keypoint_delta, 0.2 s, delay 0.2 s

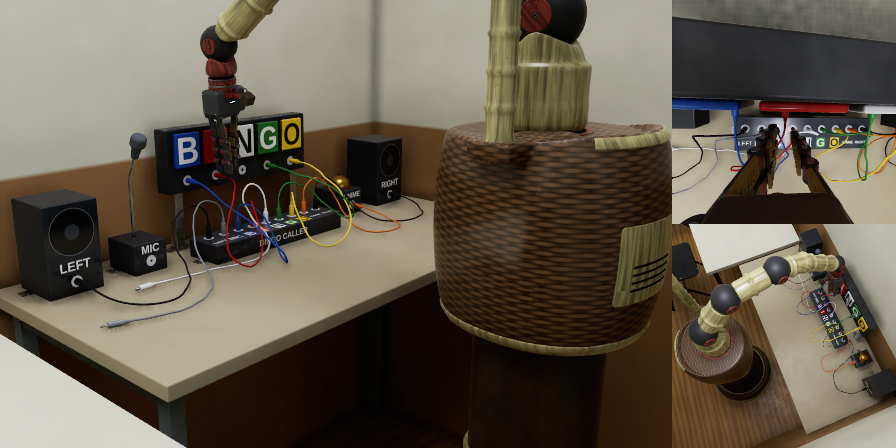R -252 322 1692, 2 99 14, 60 -13 79, 20. Base. Camera 1308, 0 27 96, 100 0 0

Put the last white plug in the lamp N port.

R542479416498499484474503497 B500500500
